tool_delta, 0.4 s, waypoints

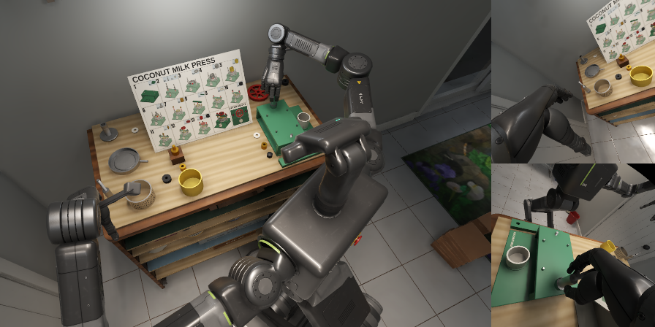R 126 830 881, 0 100 0, -18 0 -98, 23, tips 15 28 124, 24 66 126, 6 66 126, -10 40 66, -22 39 60. L -324 657 285, 0 100 0, 59 0 -81, 96, tips 15 12 123, 21 -106 124, 4 -106 125, -13 -107 122, -28 -104 102. Base. Camera 977, 1 83 55, 100 -1 0

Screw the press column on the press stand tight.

R500500500501500525479t500501500i500492499m500490500r500500500l501500499 L500500500 B500500500
